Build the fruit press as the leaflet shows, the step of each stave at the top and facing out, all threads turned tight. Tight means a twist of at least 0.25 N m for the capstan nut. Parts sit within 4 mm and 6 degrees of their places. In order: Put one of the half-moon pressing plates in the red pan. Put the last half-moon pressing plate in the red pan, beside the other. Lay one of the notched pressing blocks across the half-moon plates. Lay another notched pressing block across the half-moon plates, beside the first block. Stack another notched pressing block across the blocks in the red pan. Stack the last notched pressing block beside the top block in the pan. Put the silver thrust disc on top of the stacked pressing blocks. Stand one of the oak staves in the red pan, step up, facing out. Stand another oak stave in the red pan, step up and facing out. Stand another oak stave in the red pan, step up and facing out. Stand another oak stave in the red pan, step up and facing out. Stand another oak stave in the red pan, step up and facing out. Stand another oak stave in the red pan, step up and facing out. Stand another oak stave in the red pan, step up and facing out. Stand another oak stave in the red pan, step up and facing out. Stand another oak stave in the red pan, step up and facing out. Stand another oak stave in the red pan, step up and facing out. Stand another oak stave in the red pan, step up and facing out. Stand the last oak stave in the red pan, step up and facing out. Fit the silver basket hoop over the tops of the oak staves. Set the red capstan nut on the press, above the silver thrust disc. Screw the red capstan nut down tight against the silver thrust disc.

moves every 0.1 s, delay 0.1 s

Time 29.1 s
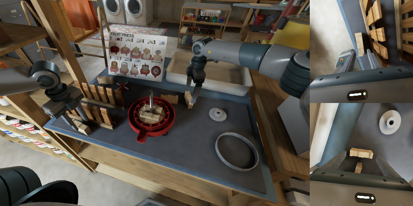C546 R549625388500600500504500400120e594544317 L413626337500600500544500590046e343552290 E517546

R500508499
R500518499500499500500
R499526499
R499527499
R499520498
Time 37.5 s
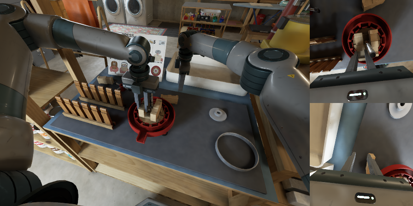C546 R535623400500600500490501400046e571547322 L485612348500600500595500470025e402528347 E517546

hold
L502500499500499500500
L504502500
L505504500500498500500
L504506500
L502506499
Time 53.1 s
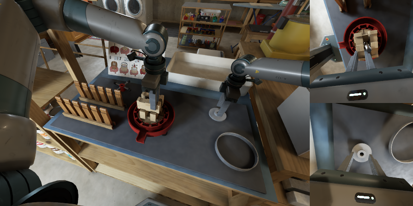C546 R584633364500600500470500404059e629544294 L498603344500600500530500595025e415516348 E517546

L500505499
hold
L499501499
hold
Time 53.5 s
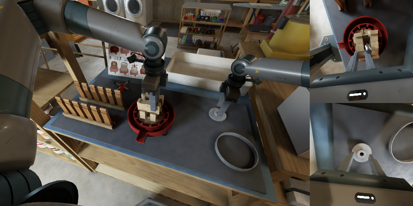C546 R584633364500600500470500404059e629544294 L498605345501600500530499595025e415517348 E517546

hold
R499511499
R499521498500499499500
R499522498
hold
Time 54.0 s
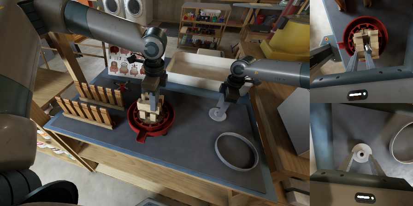C546 R584637364500600500471500404059e629546295 L498605345501600501530499595025e415517348 E517546

R500505498500500500500
L500500499500500500500
hold
R500499499500500500460 L500500499500500500510
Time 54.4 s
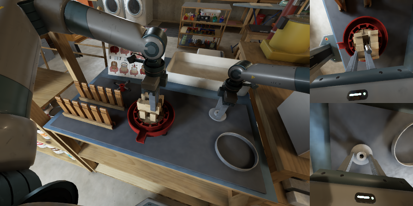C546 R584639364500600500471500404059e629547295 L498605344501600500530499595025e415517348 E517546

R500499500500500500460
R500499500500500500460
R500499499500500500490
R499499499500500500490 L500493499
R499499499500500500490 L500483499
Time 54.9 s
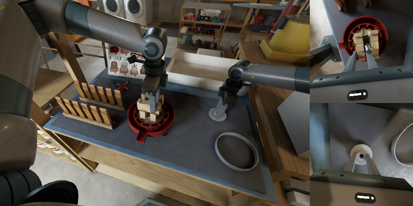C546 R584639364500600500471500404037e629547295 L498605345501600500530500595035e415518348 E517546

L501473498
L503466497
R498492499 L505462495e504479493
R495479499 L506457495e506476491
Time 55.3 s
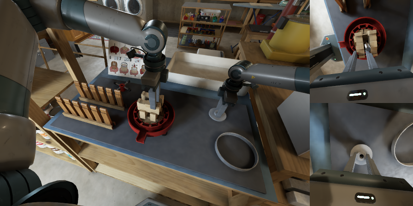C546 R584639364500600500471500404037e629547295 L498597344501600500530499595035e415513346 E517546

R485463498e494478503 L503458497
R472450496 L494463501
R458444493 L480471508500500500494
R447444493 L463481517
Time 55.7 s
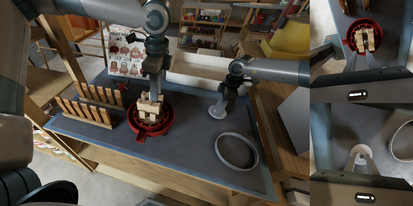C546 R579630363500600500471500404037e626539296 L499585344501600500530499595035e413507343 E517546

R441446492 L450490526
R439450492 L441498531e449517487
R437452491 L437505533e448520485
R437453491 L437510533500500501500e450522484
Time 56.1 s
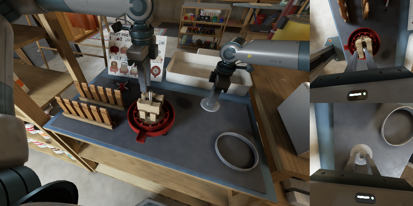C546 R565615362500600500471500404037e621532300 L487582350501600500530500595029e402510340 E517546

R436454491 L438516533e454526485
R436455490 L439521534e459528486
R435456490 L442526535e463530487
R435457490 L443529535e467528487
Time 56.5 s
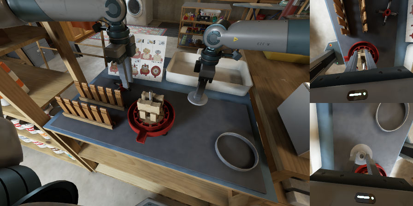C546 R545602359501600500471500404037e610523305 L468586361501600500530500595029e387517335 E517546

R435458490 L444532534e471528488
R435459490 L445532534501499501500e474526488
R434460490 L446531532e478524489
R433463489 L449529530e481522490
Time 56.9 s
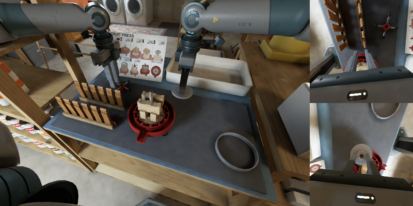C546 R525589357501600500471500404037e595515309 L451596372500600499530500595029e377526330 E517546

R434470489 L459522524
R438480490 L474514514
R448494491 L488505506
R461509493
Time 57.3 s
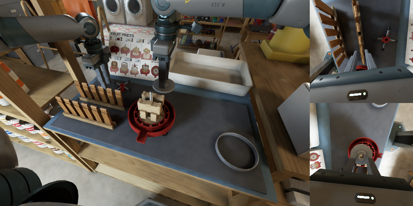C546 R503580354501600500471500404037e575509313 L437604381500600500530500596029e371532327 E517546

R475515495
hold
hold
R498500498
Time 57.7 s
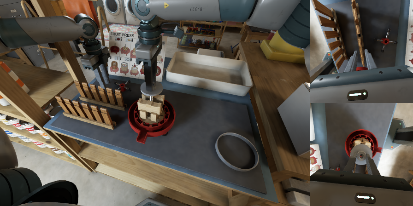C546 R494584352501600500471500404037e570511314 L436605381500600500530500596029e371532327 E517546

hold
hold
hold
hold
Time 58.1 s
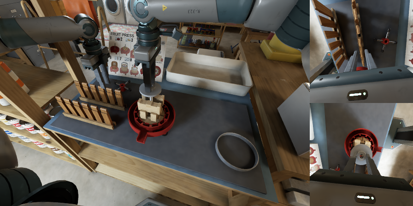C546 R494584352500600500471500404037e570511314 L436605381500600500530500596029e371532327 E517546

hold
R502497498 L502498498
R503497497
hold
R502498498
hold
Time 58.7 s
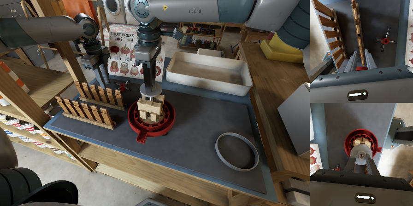C546 R494584352500600500471500404037e571511314 L436604381500600500530500596029e371532327 E517546

L501499499
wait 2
R501499498
R500500498
R500503499
R500504499
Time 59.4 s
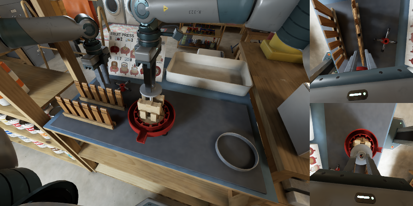C546 R494585352500600500471500404037e570512314 L436605381500600500530500596029e371532327 E517546

R501505499
R501505498
R501506498
R501506498
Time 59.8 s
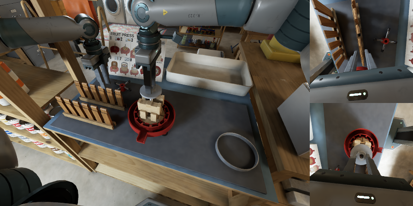C546 R494587352500600500471500404037e570513315 L436605381500600500530500596029e371532327 E517546

R501506498
R501506498e497502501
R501506499
R501506499
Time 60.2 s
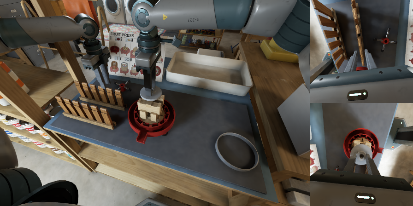C546 R494589352500600500471500404037e571514315 L436605381500600500530500596029e371532327 E517546

R501506499
R501506498
R500506498
R500505498
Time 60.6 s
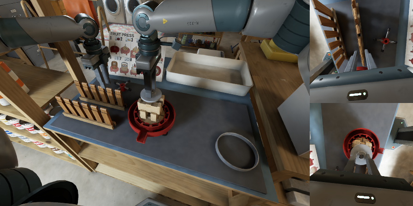C546 R494592352500600500471500404037e571514315 L436604381500600500530500596029e371532327 E517546

R500505499
R501505499
R501506499
R501506498
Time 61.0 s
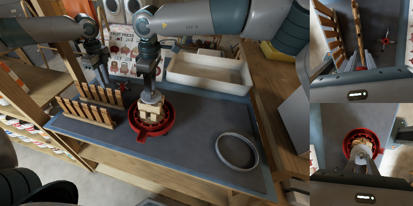C546 R494594352500600500471500404037e570515316 L436604381500600500530500596029e371532327 E517546

R501506498
R501504498
hold
hold
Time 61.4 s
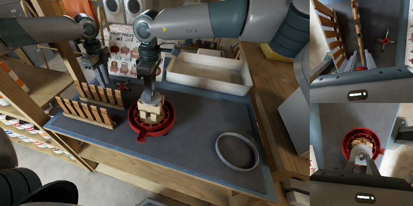C546 R494596352500600500471500404037e571517316 L436604381500600500530500596029e371532327 E517546

hold
R500498498501500500510
R500499498
hold
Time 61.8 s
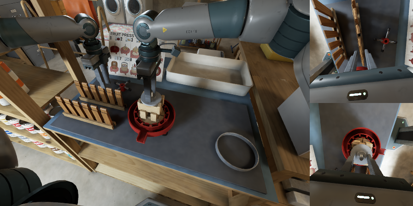C546 R494596352500600500471500404047e571517316 L436604381500600500530500596029e371532327 E517546

R501493499
R502481499
R506470498
R513465496
